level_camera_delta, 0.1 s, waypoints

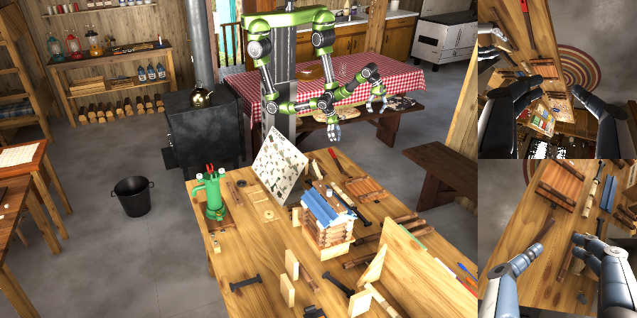R 517 1007 1752, 9 82 -57, -67 -37 -65, 44, tips 0 -31 146, 12 30 147, -12 30 147. L 749 860 1802, -16 87 -46, 98 18 1, 44, tips 0 31 145, 12 -30 147, -12 -30 147. Base. Camera 1190, -4 54 84, 100 7 0

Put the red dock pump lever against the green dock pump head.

R514543553539550488499t500500500i500500500m500500500 L538469550515538463501t500499500i500500500m500501500 B500501500
